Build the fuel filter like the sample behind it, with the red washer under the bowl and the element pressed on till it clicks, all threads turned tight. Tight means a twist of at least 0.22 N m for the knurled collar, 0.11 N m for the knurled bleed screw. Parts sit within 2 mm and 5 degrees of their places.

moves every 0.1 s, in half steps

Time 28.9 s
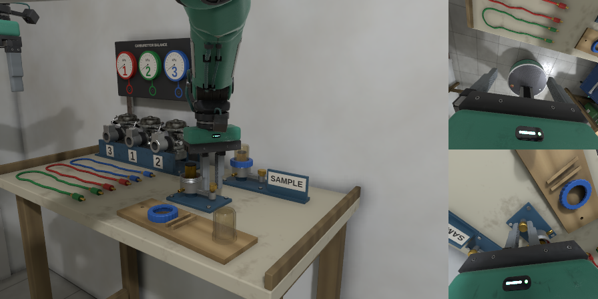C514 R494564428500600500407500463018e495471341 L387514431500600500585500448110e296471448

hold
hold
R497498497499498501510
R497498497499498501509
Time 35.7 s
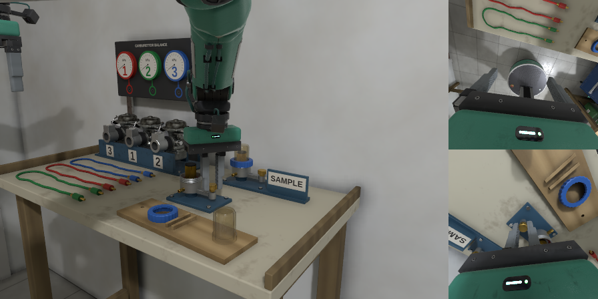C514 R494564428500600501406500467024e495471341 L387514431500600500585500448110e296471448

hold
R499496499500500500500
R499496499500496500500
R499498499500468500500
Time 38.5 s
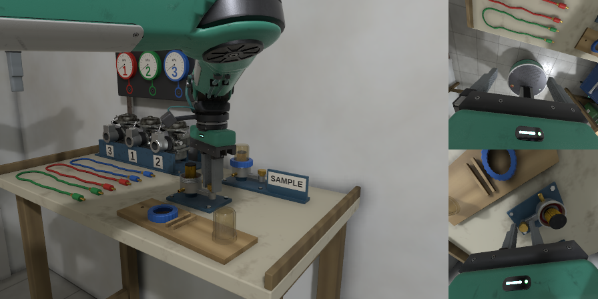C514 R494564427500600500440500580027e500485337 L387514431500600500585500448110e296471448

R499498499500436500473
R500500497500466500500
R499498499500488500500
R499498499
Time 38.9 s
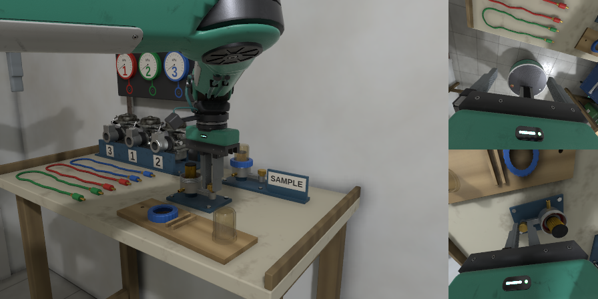C514 R494564427500600500423500564018e500485337 L387514431500600500585500448110e296471448

R499498499500506500500
R499498499500532500500
R499498499500562500500
R499498499500588500500
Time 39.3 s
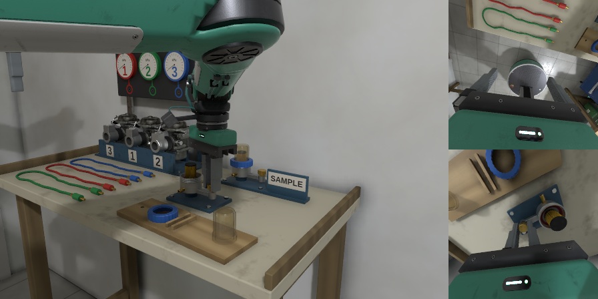C514 R494564428500600500448500586018e500485337 L387514431500600500585500448110e296471448

R499498499499606499500e493492507
R499498499499612499500
R500498497499614499500
R500498497499614499500
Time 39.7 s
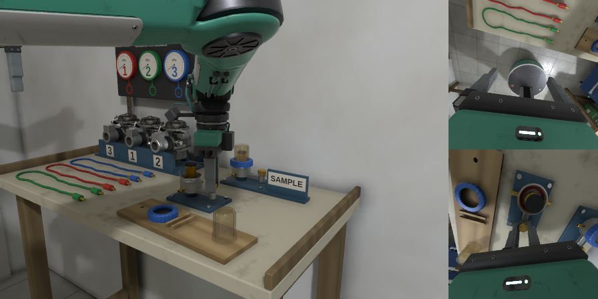C514 R494564428500600500530500596018e499484337 L387514431500600500585500448110e296471448

R500498497499614499500e492490512
R500498497499614499500
R500498497499614499500
R500498497500614500500 L500498497
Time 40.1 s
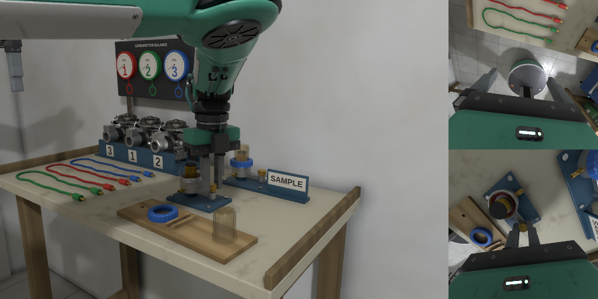C514 R494564428500600500592500540018e499481338 L387514431500600500585500448110e296471448

R498498496500616500500
R498498496499614499500
R498498496499614499500e492492512
R498498496499614499500
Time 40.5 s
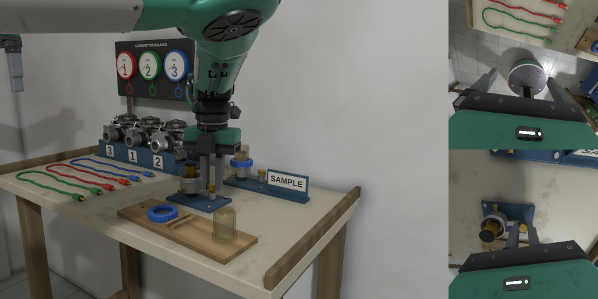C514 R494564428500600501590500456018e498480338 L387514431500600500585500448110e296471448

R498498496499614499500
R497498497499614499500
R497498497499614499500e491492513
R497498497499614499500
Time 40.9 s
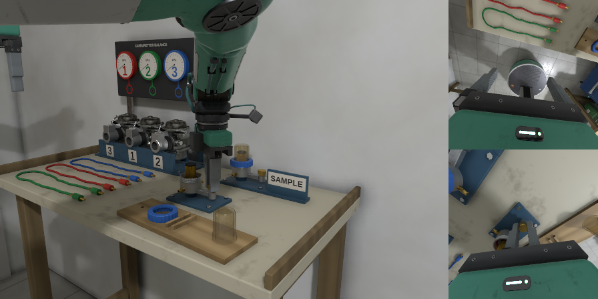C514 R494564428500600501525500403018e498477339 L387514431500600500585500448110e296471448

R497498497499614499500
R497498497499614499500e491492510
R497500497499614501500
R497500497499614501500e488486513
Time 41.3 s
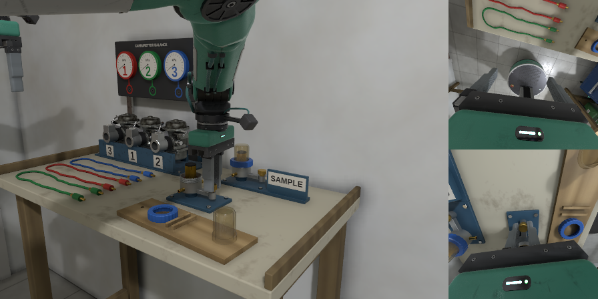C514 R494564428500600501443501418018e497475340 L387514431500600500585500448110e296471448

R497500497499610499500
R497500497499590499500
R497500497500566500500
R497500497500536500500
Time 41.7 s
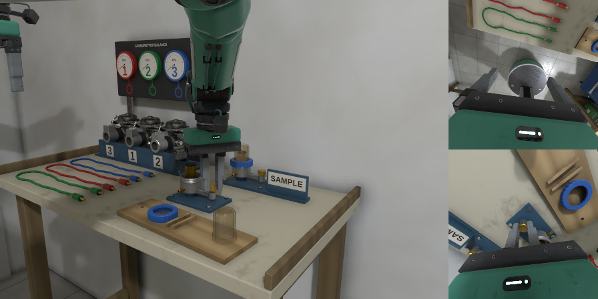C514 R494564428501600500406501465018e495471341 L387514431500600500585500448110e296471448

hold
hold
R499498499500500500510
R499498499500500500509
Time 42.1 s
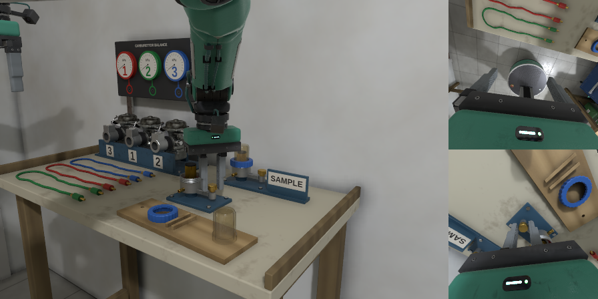C514 R494564428500600500405501467028e495471342 L387514431500600500585500448110e296471448

hold
R499498499500498500500
R499498499500494500500
R500498497500468500500
